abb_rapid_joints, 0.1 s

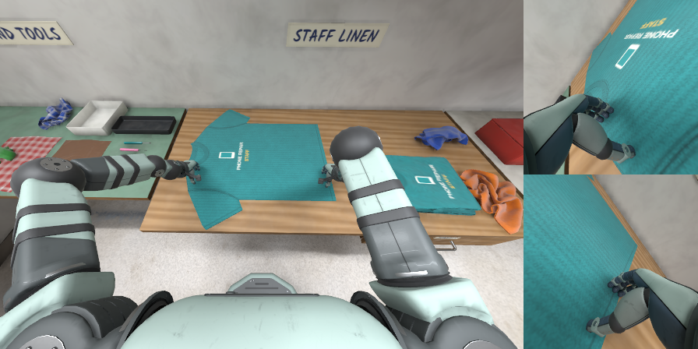R joints 101 -9 -33 86 -26 23 13, 576 -289 814, 0 0 -100, 100 -3 0, 61, tips 12 3 105, 18 76 105, 3 76 105, -10 77 102. L joints 97 42 39 83 17 15 -49, 590 303 818, 1 0 -100, -100 2 -1, 62, tips 13 -2 104, 18 -76 105, 3 -77 105, -10 -77 102. Torso joints 769. Base. Head 0 55. Camera 127 1 1491, 57 0 -82, 0 -100 0
T_ROB_R: MoveAbsJ [100.7,-8.9,-32.6,86.5,-26.4,23.0,13.3], vmax, fine, tool0;
T_ROB_R: g_MoveTo 61.0;
T_ROB_R: Set_thumb [12.5,2.6,104.7];
T_ROB_R: Set_index [17.6,76.1,105.2];
T_ROB_R: Set_middle [3.4,76.2,105.1];
T_ROB_R: Set_ring [-10.4,76.7,102.2];
T_ROB_L: MoveAbsJ [97.4,41.6,38.7,83.0,16.6,15.0,-49.0], vmax, fine, tool0;
T_ROB_L: g_MoveTo 61.6;
T_ROB_L: Set_thumb [12.6,-2.1,104.4];
T_ROB_L: Set_index [17.6,-76.1,105.5];
T_ROB_L: Set_middle [3.3,-76.6,105.2];
T_ROB_L: Set_ring [-10.3,-76.9,102.1];
Set_torso [768.7];
Set_base [0.0,0.0,0.0];
Set_head [0.1,55.0];

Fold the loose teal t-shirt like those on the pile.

T_ROB_R: MoveAbsJ [100.3,-8.8,-32.4,86.0,-26.3,22.9,13.4], vmax, fine, tool0;
T_ROB_R: g_MoveTo 62.4;
T_ROB_R: Set_thumb [12.5,1.6,103.7];
T_ROB_R: Set_index [17.6,76.9,104.7];
T_ROB_R: Set_middle [3.4,76.2,105.2];
T_ROB_R: Set_ring [-10.4,76.5,102.2];
T_ROB_L: MoveAbsJ [97.1,41.4,38.8,82.7,16.4,15.0,-49.0], vmax, fine, tool0;
T_ROB_L: g_MoveTo 61.7;
T_ROB_L: Set_thumb [12.8,-2.2,104.1];
T_ROB_L: Set_index [17.5,-75.9,105.4];
T_ROB_L: Set_middle [3.0,-76.8,105.2];
T_ROB_L: Set_ring [-10.4,-77.5,102.2];
